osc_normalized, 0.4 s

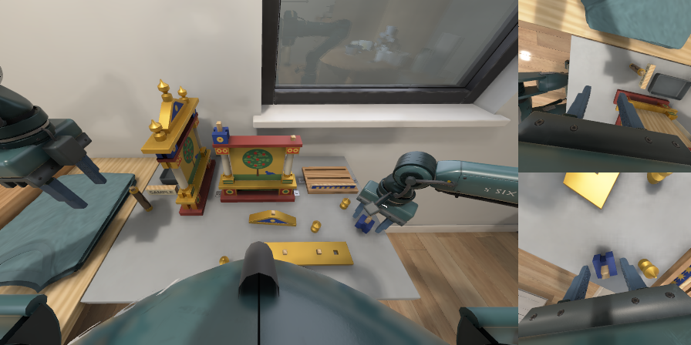R 359 -316 34, 0 0 -100, 71 70 0, 54. L 317 328 231, 0 0 -100, 100 1 0, 48. Base. Head 0 46. Camera 110 0 491, 70 0 -72, 0 -100 0

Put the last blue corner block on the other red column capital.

[0.002, -0.001, -0.079, 0.000, 0.000, 0.000, 0.01, 0.000, 0.000, 0.000, 0.000, 0.000, 0.000, 0.12, 0.000, 0.000, 0.000, 0.000, 0.000]
